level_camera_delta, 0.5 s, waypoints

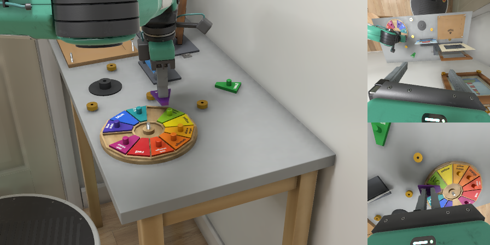R -57 521 946, 0 100 0, 13 0 -99, 11. L -58 75 1182, 0 100 0, -13 0 99, 110. Camera 1383, -1 54 84, 100 2 0

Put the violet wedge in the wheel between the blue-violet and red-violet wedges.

R452500444499394501489 L500500499500500500500
